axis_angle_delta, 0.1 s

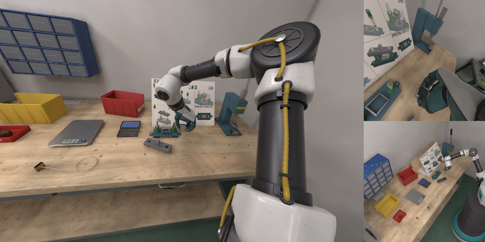R 424 -454 124, 20 -1 -98, -53 -84 -9, 27, tips 15 29 124, 21 70 125, 4 71 125, -13 65 121, -27 66 109. Base. Head -48 27. Camera 120 -73 456, 54 -66 -53, -73 -67 10

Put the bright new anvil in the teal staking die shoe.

position: 0.7 0.2 0.6; rotation: 0.03 -0.17 0.98 10.2; gripper: 1.2; thumb: 0.2 2.1 -0.7; index: -0.1 -1.4 -0.4; middle: 0.0 -0.7 -0.2; ring: 0.0 0.1 0.0; little: 0.0 0.0 0.0
base: 0.0 0.0 0.0
head: 0.1 0.1
